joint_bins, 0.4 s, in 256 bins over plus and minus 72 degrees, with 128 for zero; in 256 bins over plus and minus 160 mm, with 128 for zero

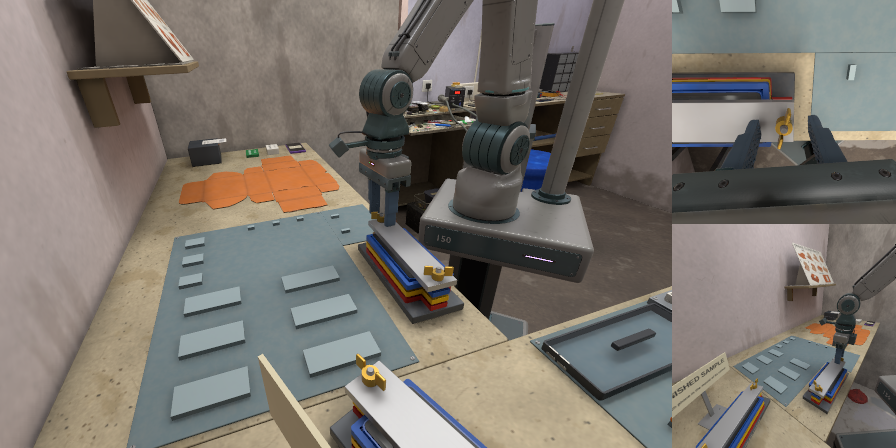R joints 28 3 -3 135 0 41 -172, 332 -166 82, 0 0 -100, -63 -78 0, 50. Torso joints 419. Base. Camera 879 37 371, -77 -43 -47, -47 88 -4

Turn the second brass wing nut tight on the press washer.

128 128 128 128 128 128 128 23 128 128 128 128
